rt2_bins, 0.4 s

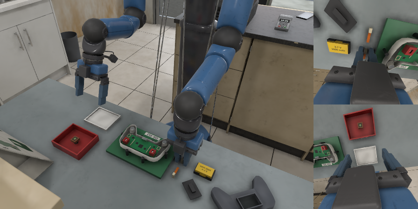R 505 -144 987, 35 0 -94, 0 -100 0, 94. L 511 221 879, 0 0 -100, -1 -100 0, 19. Base. Camera 934 371 1472, -67 -38 -64, -50 87 0

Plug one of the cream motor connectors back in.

0 128 128 128 128 128 128 0 128 128 128 128 128 128 248 128 128 128
